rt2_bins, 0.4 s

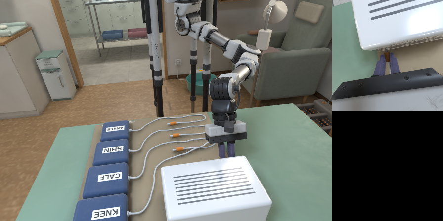R 924 -61 67, 43 -2 -90, -4 -100 1, 14. Base. Camera 1332 -296 574, -82 12 -57, 18 98 -6

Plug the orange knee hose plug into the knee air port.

0 136 127 128 128 128 128 255 128 128 128
